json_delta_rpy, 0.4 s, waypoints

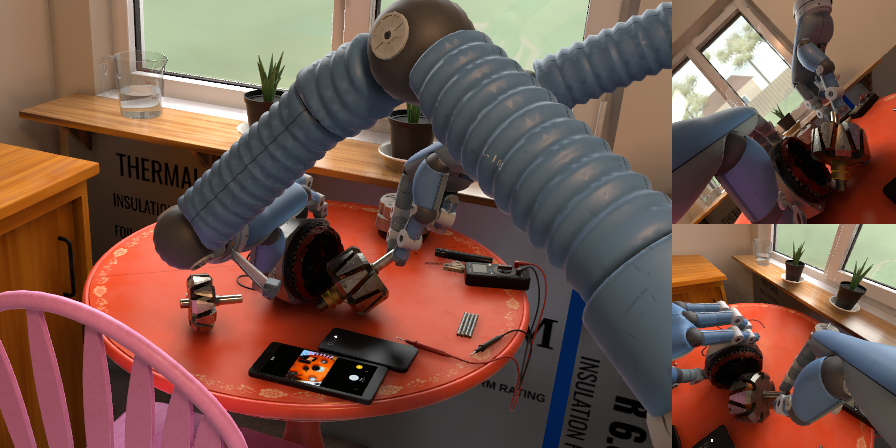R 775 183 108, -8 37 -93, 96 -20 -17, 0, tips 28 65 197, 29 101 200, 11 72 102, -18 68 90. L 864 340 86, 51 -37 -78, -47 64 -61, 126, tips 26 -4 198, 37 -162 199, 7 -150 199, -22 -151 193. Camera -304 768 671, 84 -37 -39, -38 -92 5

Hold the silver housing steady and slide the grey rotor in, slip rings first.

{"right": {"position": {"x": 17.9, "y": -35.9, "z": -11.4}, "rotation": {"roll": 2.2, "pitch": 0.6, "yaw": 16.4}, "thumb": {"thumb_x": 0.4, "thumb_y": 22.3, "thumb_z": -8.6}, "index": {"index_x": 3.7, "index_y": -24.0, "index_z": -7.8}, "middle": {"middle_x": 0.0, "middle_y": 0.0, "middle_z": -0.1}, "ring": {"ring_x": 0.0, "ring_y": 0.1, "ring_z": -0.1}}, "left": {"position": {"x": 0.1, "y": -0.3, "z": -0.3}, "rotation": {"roll": 0.0, "pitch": 0.1, "yaw": 0.0}, "grip": 0.73, "thumb": {"thumb_x": 0.4, "thumb_y": -2.9, "thumb_z": 0.6}, "index": {"index_x": -0.1, "index_y": 2.6, "index_z": 0.7}, "middle": {"middle_x": 0.0, "middle_y": 1.7, "middle_z": 0.1}, "ring": {"ring_x": 0.0, "ring_y": 0.3, "ring_z": 0.0}}}
